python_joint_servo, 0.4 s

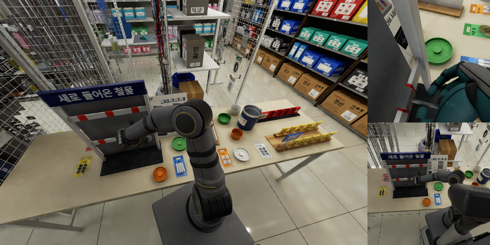R joints 13 29 49 113 -67 61 -154, 491 119 183, 71 14 -69, -31 -82 -49, 10, tips 15 23 91, 15 55 92, 6 36 58. Torso joints 572. Base. Camera 10 122 764, 61 -32 -73, -46 -89 0
arm.servo_j([0.227, 0.511, 0.864, 1.973, -1.163, 1.062, -2.691])
arm.gripper.move(0.010)
arm.move_thumb(0.015, 0.023, 0.091)
arm.move_index(0.015, 0.055, 0.092)
arm.move_middle(0.006, 0.036, 0.058)
torso.move(0.572)
base.move(0.000, 0.000, 0.000)

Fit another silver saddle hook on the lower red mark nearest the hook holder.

arm.servo_j([0.310, 0.328, 0.942, 2.101, -1.036, 1.034, -2.690])
arm.gripper.move(0.009)
arm.move_index(0.015, 0.054, 0.092)
arm.move_middle(0.005, 0.037, 0.064)
